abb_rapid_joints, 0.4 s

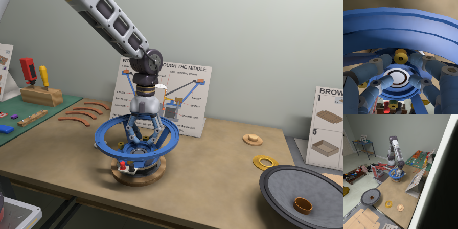R joints 35 25 110 -8 51 51, 683 -301 88, -15 -3 -99, 16 -99 0, 24, tips 18 -20 146, 18 20 147, -18 20 146, -18 -20 146. Torso joints 330. Base. Camera 109 -533 488, 87 21 -45, 26 -96 5
MoveAbsJ [35.4,25.2,110.4,-8.2,51.0,51.1], vmax, fine, tool0;
g_MoveTo 24.0;
Set_thumb [18.0,-20.0,146.3];
Set_index [18.4,20.0,146.6];
Set_middle [-18.4,19.9,146.4];
Set_ring [-18.4,-20.1,146.3];
Set_torso [330.0];
Set_base [0.0,0.0,0.0];

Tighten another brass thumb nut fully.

MoveAbsJ [34.5,26.4,109.7,-10.4,51.8,49.6], vmax, fine, tool0;
g_MoveTo 21.9;
Set_thumb [18.0,-19.0,146.3];
Set_index [18.4,18.1,146.6];
Set_middle [-18.4,18.9,146.4];
Set_ring [-18.4,-19.1,146.3];
